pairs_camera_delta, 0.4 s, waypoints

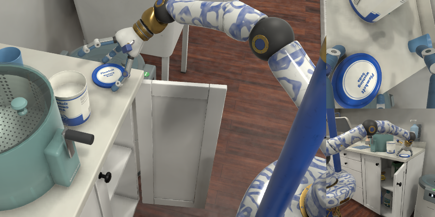R -180 -123 1079, -76 59 26, -55 -80 22, 137, tips 0 -77 147, 66 38 146, -66 38 147. Camera 1654, 1 -68 -73

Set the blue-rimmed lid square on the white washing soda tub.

position x=+0 y=+3 z=+3 rotation rx=+0.0 ry=+0.1 rz=+0.0 grip=-9 thumb thumb_x=+0 thumb_y=+6 thumb_z=+0 index index_x=-5 index_y=-2 index_z=+0 middle middle_x=+5 middle_y=-3 middle_z=+0
